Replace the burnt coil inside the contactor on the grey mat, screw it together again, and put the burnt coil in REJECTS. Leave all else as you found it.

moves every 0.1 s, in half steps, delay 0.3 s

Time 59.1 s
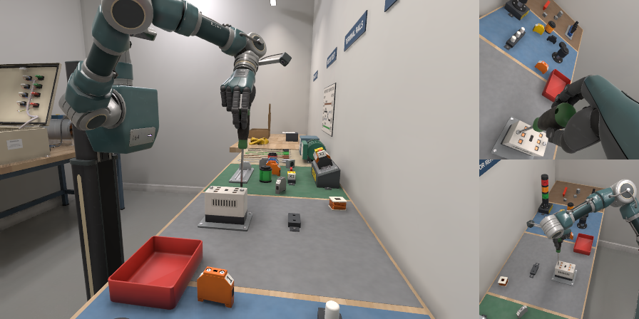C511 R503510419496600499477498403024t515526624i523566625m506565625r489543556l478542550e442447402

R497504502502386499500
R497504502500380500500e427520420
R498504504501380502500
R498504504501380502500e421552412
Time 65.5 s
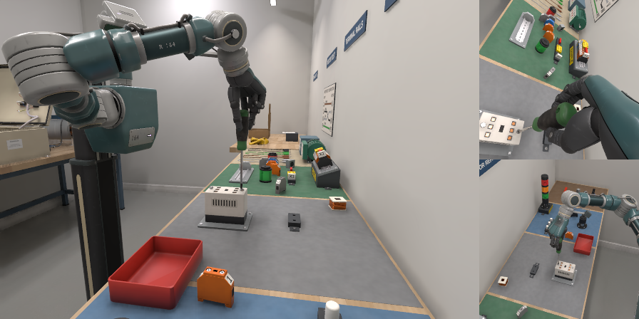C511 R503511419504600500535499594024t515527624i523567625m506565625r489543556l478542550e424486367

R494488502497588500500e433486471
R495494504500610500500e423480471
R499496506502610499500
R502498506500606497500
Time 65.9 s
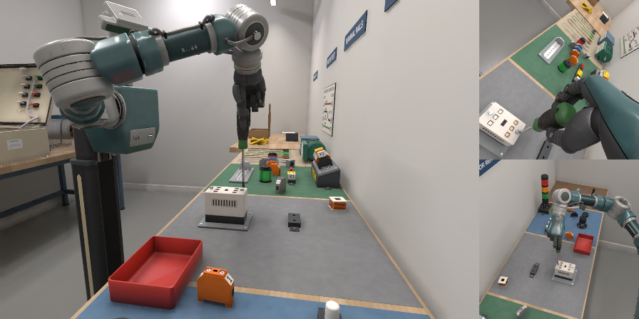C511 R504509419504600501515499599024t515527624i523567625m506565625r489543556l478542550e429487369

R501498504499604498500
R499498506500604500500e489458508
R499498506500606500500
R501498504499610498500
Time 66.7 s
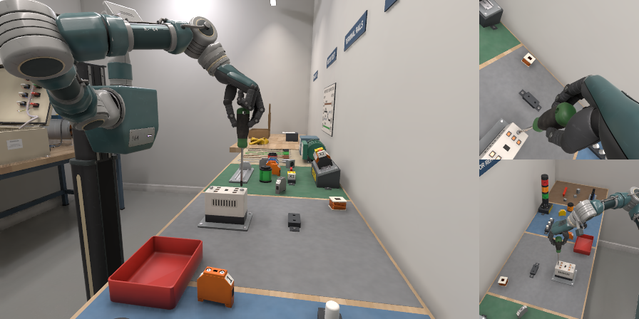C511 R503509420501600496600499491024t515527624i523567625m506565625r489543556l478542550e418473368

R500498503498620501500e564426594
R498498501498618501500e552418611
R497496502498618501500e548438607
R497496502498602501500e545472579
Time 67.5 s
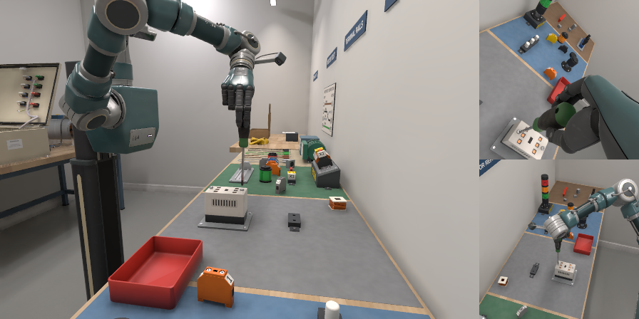C511 R504509420496600499485499401024t515527624i523567625m506565625r489543556l478542550e441447401

hold
R501504504
R498508504497500500500
R497512502
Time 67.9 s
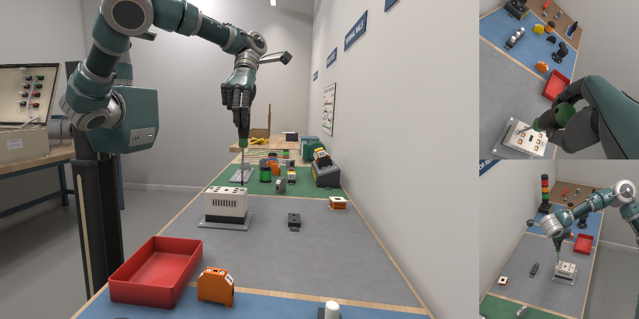C511 R503509419496600499476498403024t515527624i523567625m506565625r489543556l478542550e442447402

R497514502499492498500
R498510501500454500500
R498506504501410502500e452498451
R497506502501386502500
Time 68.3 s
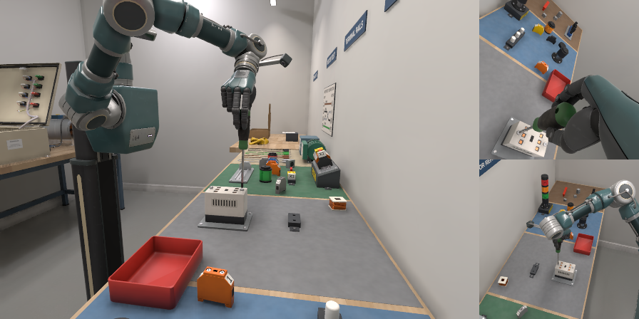C511 R503510419496600498476497403024t515527624i523567625m506565625r489543556l478542550e443448402

R497504502502382499500e426518418
R498504504502380499500
R496504505500380500500e419552411
R498504504500380500500
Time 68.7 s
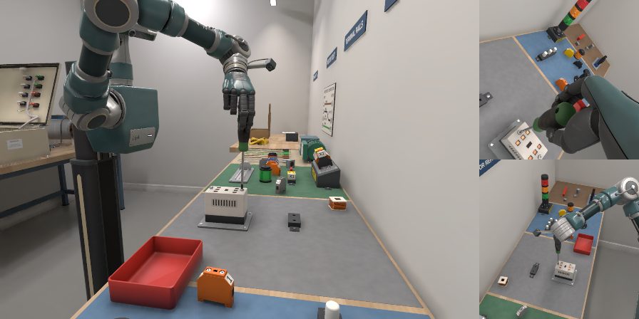C511 R503511419497600497527498404024t515527624i523567625m506565625r489543556l478542550e435448394

R497504502500382500500e428572424
R497504502500390500500
R497504502502398499500
R500504503502402499500
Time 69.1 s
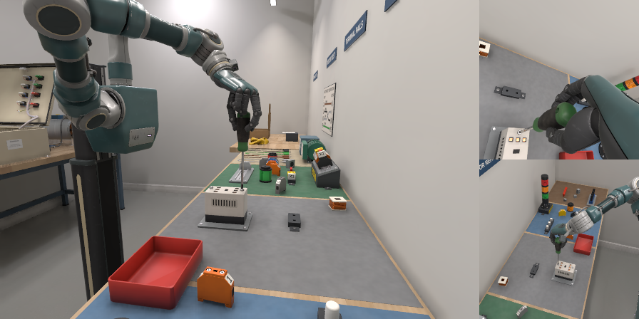C511 R503511419500600496590498456024t515527624i523567625m506565625r489543556l478542550e419457376

R500504503502404499500e501576472
R500504503500404500500e527586479
R497504500501398502500e547588489
R497504500501390502500
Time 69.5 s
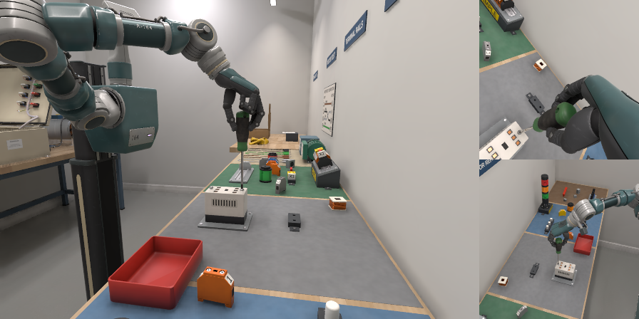C511 R503511419503600497596498527024t515527624i523567625m506565625r489543556l478542550e411470367

R498504501503384500500
R500502503503386500500
R500494503503422500500
R498484504500470500500
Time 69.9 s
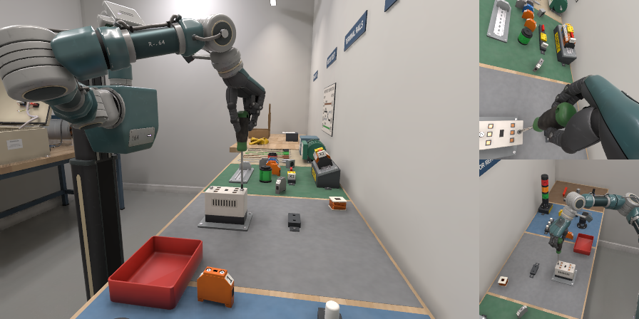C511 R503511419504600499555498583024t515527624i523567625m506565625r489543556l478542550e420485365

R494482502499534498500
R495486504497584500500e434482472
R497494502500608500500
R499496506500610500500
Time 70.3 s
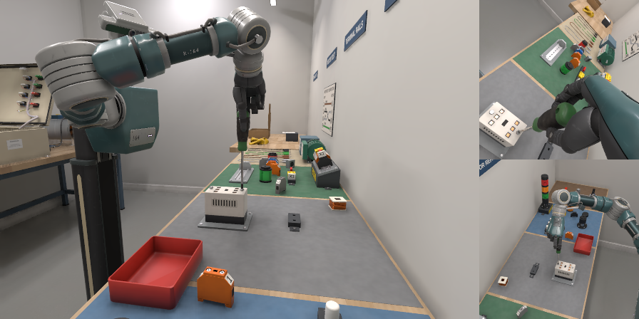C511 R504510419503600502504497600024t515527624i523567625m506565625r489543556l478542550e431487370

R501498504502608499500
R501498504499604498500e465466497
R499498506499604498500
R499498506499604498500
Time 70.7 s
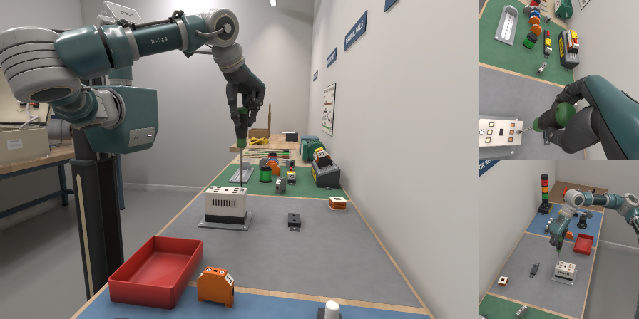C511 R503509419504600500557498582024t515527624i523567625m506565625r489543556l478542550e418484365

R501498504500604500500
R501498502500610500500e546444538
R500498503499616498500
R500498503497618500500e570430570
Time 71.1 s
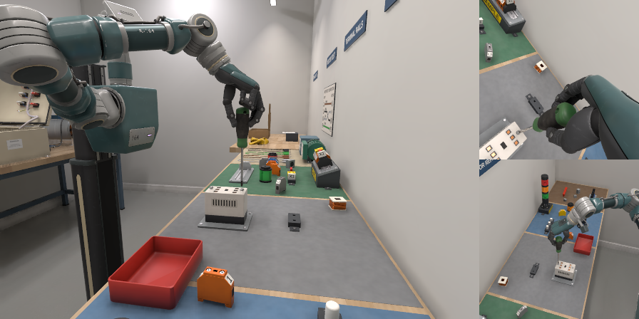C511 R503509419502600496599498513024t515527624i523567625m506565625r489543556l478542550e415476366

R501498504498618501500e575434579
R500498503498620501500t502523493i499485496m499491497e567424595
R500498503498620501500e553414610
R498496501498620501500e549428611
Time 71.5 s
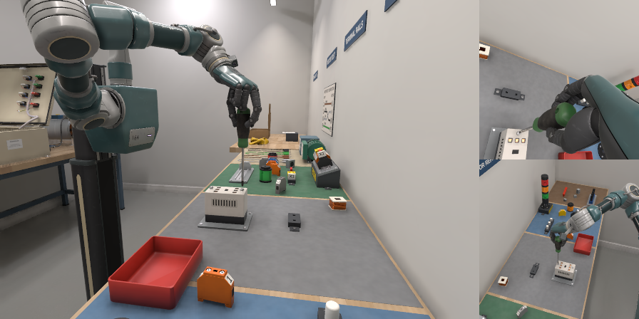C511 R503509419500600496579498438024t515527624i523567625m506565625r489543556l478542550e427464376

R498496501498608501500e547464588
R498498501498566501500
R498498501498524501500
hold
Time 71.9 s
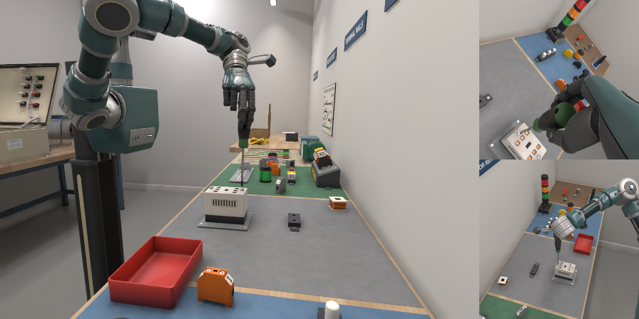C511 R503509419497600498506498400024t514527624i524567625m505565625r489543556l478542550e438448396

R497498502500500500500
R498500504
R498504504499500498500
R498508504
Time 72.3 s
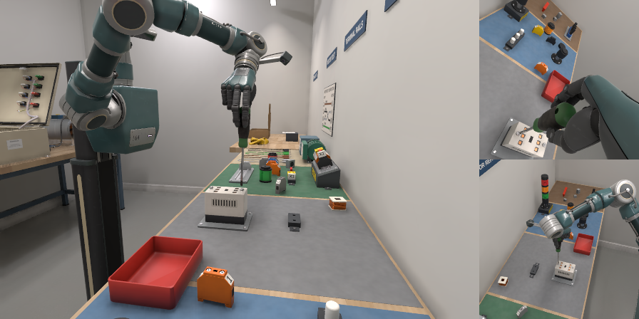C511 R503509419496600498476497403024t514526624i524566625m505565625r489543556l478542550e442447402

R497512502499500498500
R497514502499490498500
R498510504500448500500t504524493
R498506504502408499500e450500448
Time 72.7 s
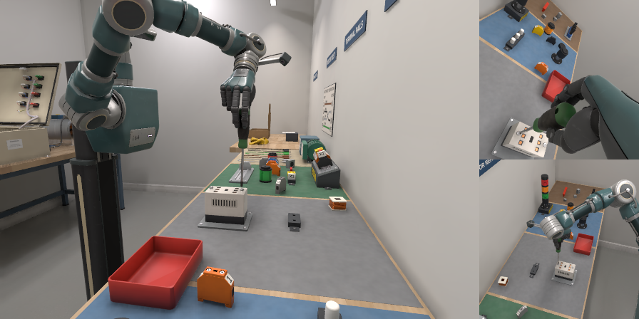C511 R503509419496600498476497403024t514526624i524566625m505565625r489543556l478542550e442447402

R497504502502386499500
R497504502500380500500
R498504504500380500500e421540412
R498504504500382500500
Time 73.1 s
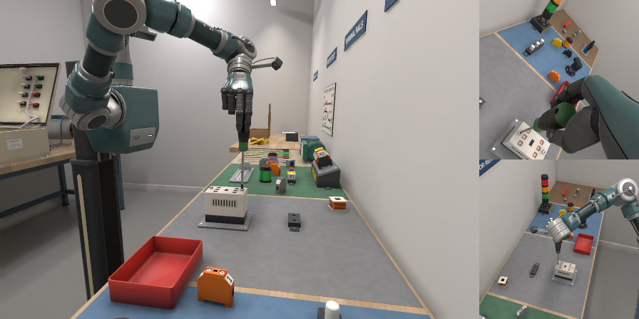C511 R503511419498600497509497400024t515526624i524566625m505565625r489543556l478542550e437447397

R498504504500382500500e421564417
R497506502500386500500
R497506502500392500500
R497506502500400500500
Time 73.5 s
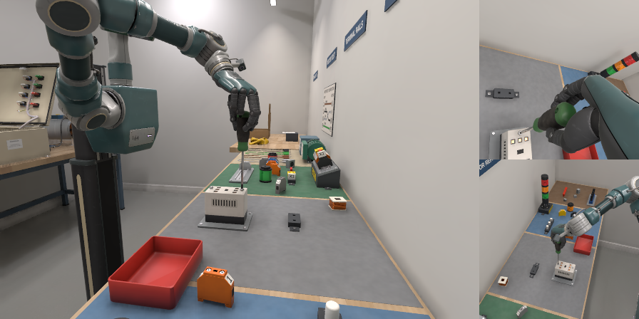C511 R503511419501600497579497439024t515526624i524566625m505565625r489543556l478542550e422454380

R498506501503404500500
R498504501503404500500e502574473
R500504500502402499500e528584481
R500504500500398500500e548584491
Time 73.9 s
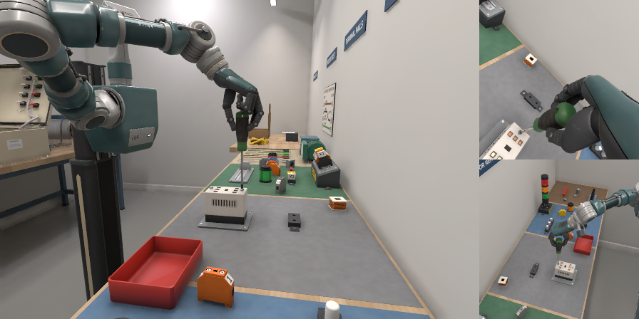C511 R503511419503600497599497511024t515526624i524566625m505565625r489543556l478542550e411468368

R498504501501390502500
R500504503501384502500
R500504503503386500500
R498494504503422500500
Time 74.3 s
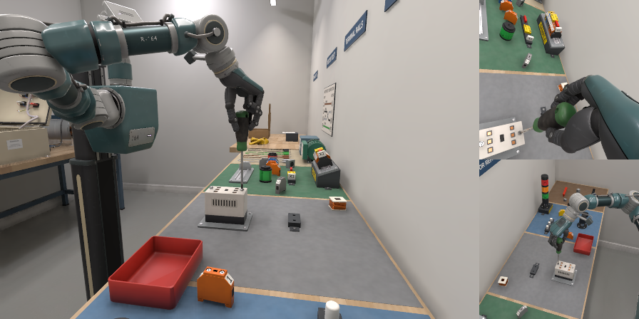C511 R503511419504600500570498571024t515526624i524566625m505565625r489543556l478542550e416482364

R497484502502470499500
R497482502500534500500
R495488504498584501500e433486471
R495496504498608501500e419480469
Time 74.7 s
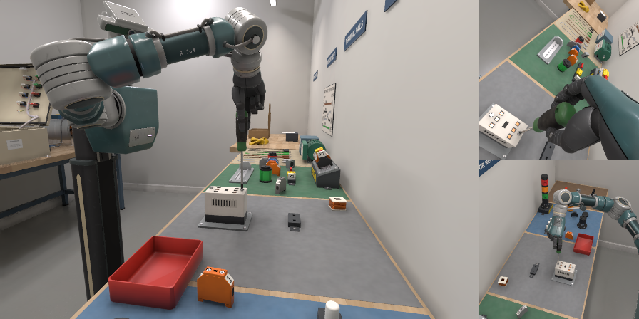C511 R503511419502600503506497600024t515526624i524567625m505565625r489543556l478542550e431488370

R498496504499610498500
R501498504499608498500
R501498504499604498500
R499498506499604498500i497484494
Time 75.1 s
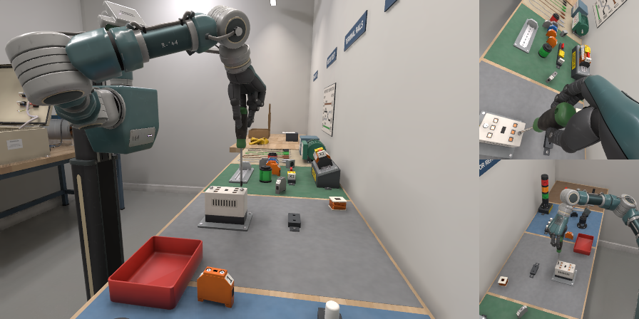C511 R503509419502600501549498587024t515526624i524567625m505565625r489543556l478542550e421485366

R499498506499604498500e506456515
R501498504499604498500
R501496504500610500500e545442536
R500498503500616500500
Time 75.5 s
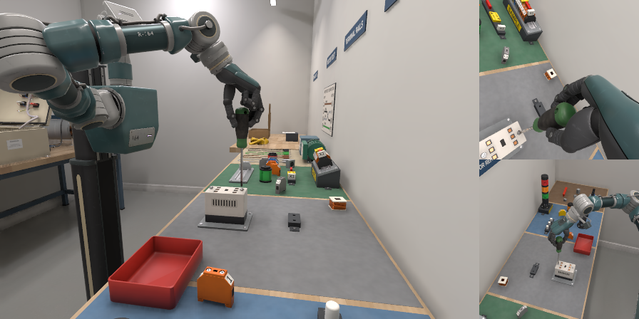C511 R503509419503600498595498530024t515526624i524567625m505565625r489543556l478542550e414479365

R500498503499618498500e568428566
R501498502497618500500
R500498503498620501500e567422595
R500500503500620503500e556410613
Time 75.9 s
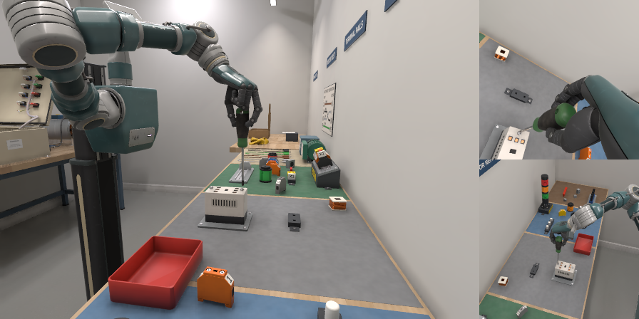C511 R503509419501600497590498456024t515526625i523566625m505565625r489543556l478542550e422468372

R498496501497620502500e549424614
R497494502498608501500e549464588
R500498503498566501500
R498498501500524500500
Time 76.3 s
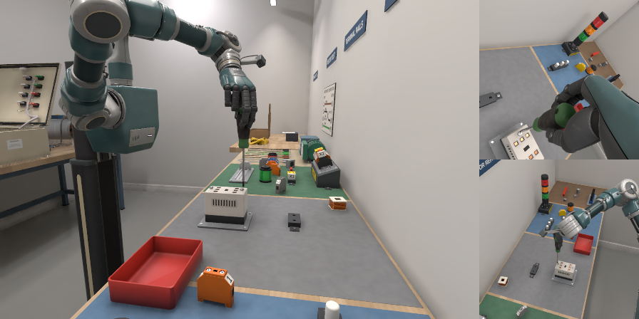C511 R503509419499600497527498404024t515526625i523566625m505565625r489543556l478542550e435452390

hold
R497498502500500500500
hold
hold
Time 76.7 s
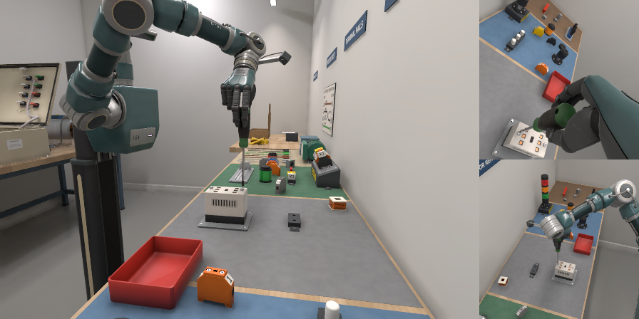C511 R503509419497600498476497403024t515526625i523566625m505565625r489543556l478542550e442447402

hold
hold
R497502502
R498506501503500500500
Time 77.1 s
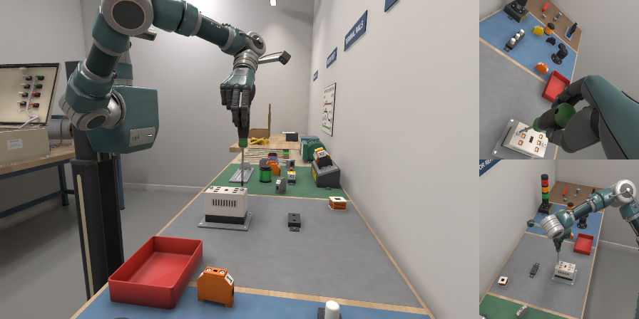C511 R503509419497600498476497403024t515526625i523566625m505565625r489543556l478542550e442447402

R500512503
R500514503503492500500
R498510504500454500500
R497504502500410500500e454498452
R497504502500386500500
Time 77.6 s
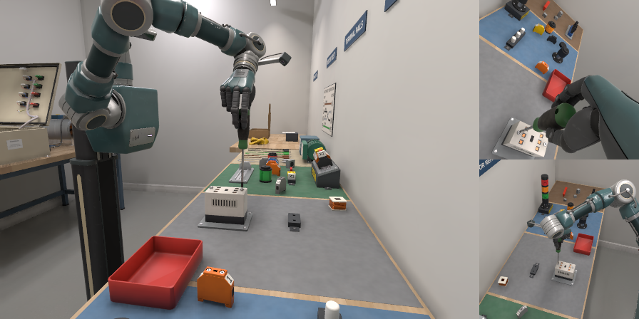C511 R503510419497600499476498403024t515526625i523566625m505565625r489543556l478542550e442448401

R497504502500382500500e428520422
R498504504500382500500t502525492i499485495m501493497
R498504504501380502500e422552414
R498504504501380502500
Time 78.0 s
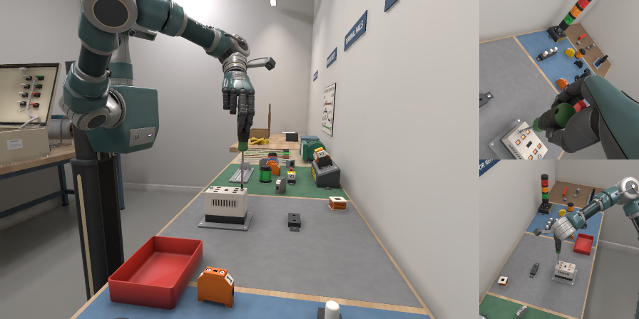C511 R503511419497600498527499404024t515526625i523566625m505565625r489543556l478542550e434448393

R497504502502382499500e429572426
R497504502502388499500
R497504502502396499500
R498504501502400499500
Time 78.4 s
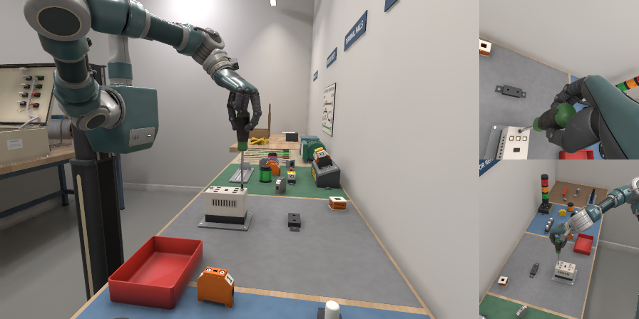C511 R503511419499600496590499456024t514526624i524566625m506565625r489543556l478542550e419457376

R498504501502400499500e505576474
R500504500500398500500e530590480
R500504500500394500500e554590492
R498504501501390502500t504524492
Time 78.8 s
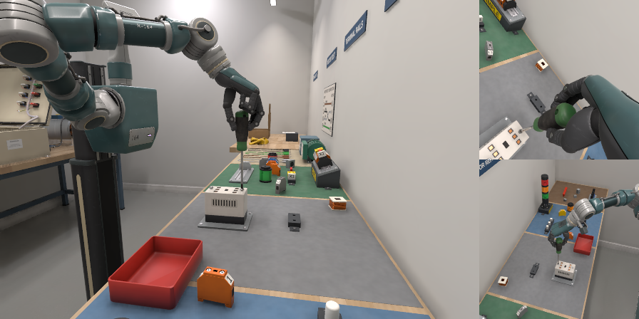C511 R503511419502600497596499529024t514526624i524566625m506565625r489543556l478542550e411470367

R497504502503384500500
R498500504503392500500
R500492503501430502500
R500482503501482502500
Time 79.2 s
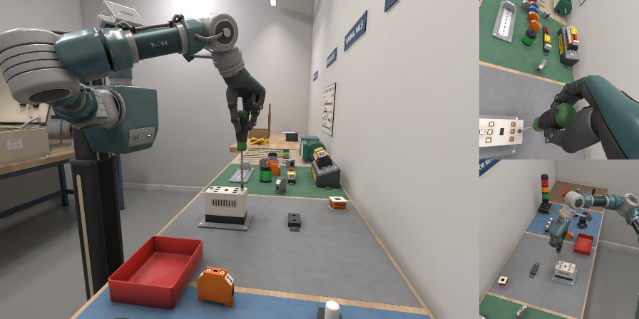C511 R503511419504600499552499586024t514526624i524566625m506565625r489543556l478542550e421486365

R495482504500546500500e466486485
R494488502499592498500e426484468
R494496502499612498500t505525492i497485495e420480470
R498498504500614500500
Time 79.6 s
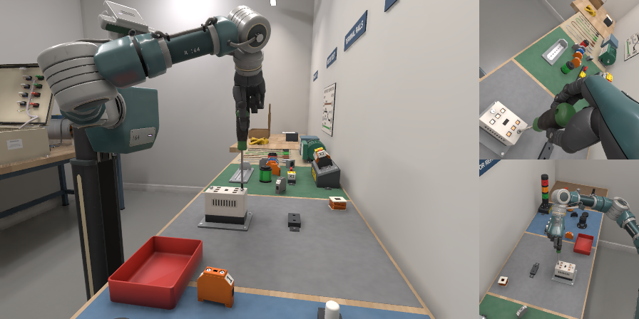C511 R503510419503600501505498600024t515526624i524566625m506565625r489543556l478542550e432488370

R502498506500610500500
R502498506499606498500
R501498504499604498500e490460507
R500498503500606500500
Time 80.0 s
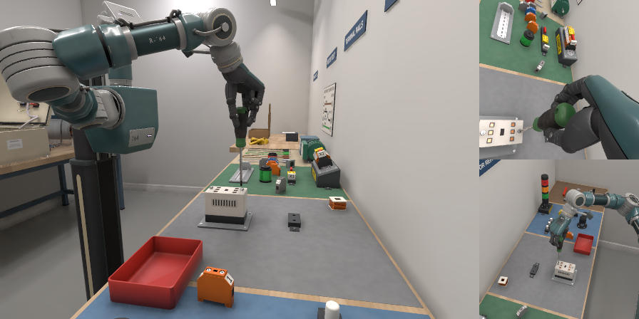C511 R502509419503600498569499572024t515526624i524566625m506565625r489543556l478542550e417483365

R501498504500610500500
R501498504499614498500e553442543
R501498504497618500500e565432559
R500498503497620500500e572432571
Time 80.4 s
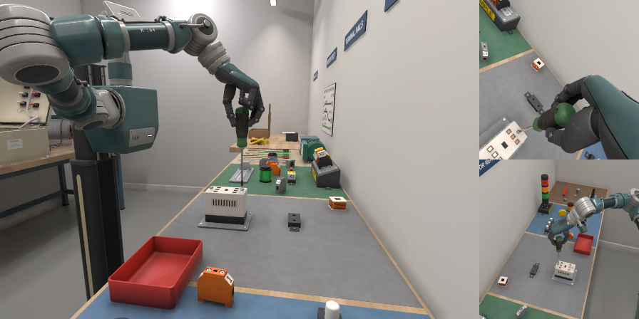C511 R503508419501600497600499507024t516526624i524566625m506565625r489543556l478542550e416476366

R500498503498620501500e573436580
R500498503498618501500e560422595
R498498501498618501500e549418608
R497496502498620501500e546440603
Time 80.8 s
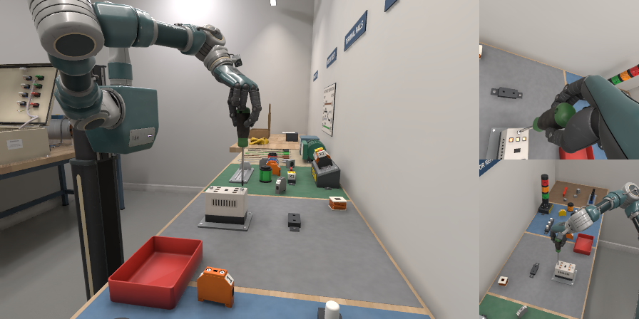C511 R503509419499600497573499432024t516526624i524566625m506565625r489543556l478542550e428463377

R497496502498594501500
R498498501498548501500
hold
hold
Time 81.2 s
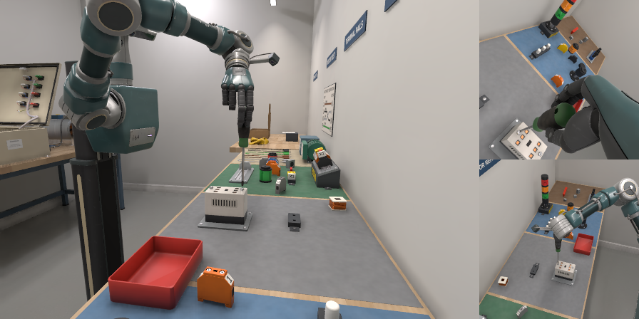C511 R503508419497600499497499400024t516526624i524566625m506565625r489543556l478542550e439448397

hold
hold
R501500504
R501500504
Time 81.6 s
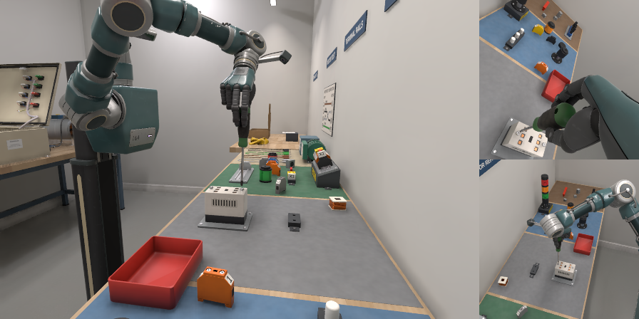C511 R503508419496600499476498403024t516526624i524566625m506565625r489543556l478542550e442448401

hold
hold
hold
R497502502502502499500
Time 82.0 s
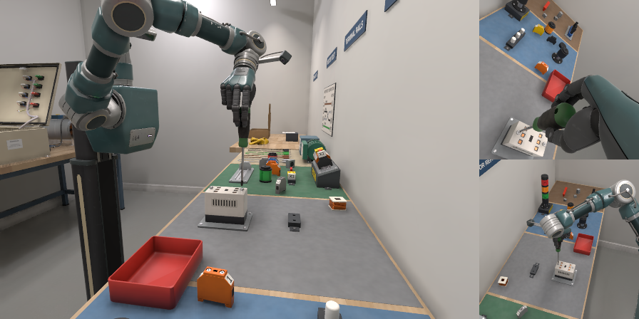C511 R503509419496600499477498403024t516526624i524566625m506565625r489543556l478542550e442448401

R497506502
R498512501e502500499
R498514501500494500500
R498510504500460500500t502525492
R498504504502422499500
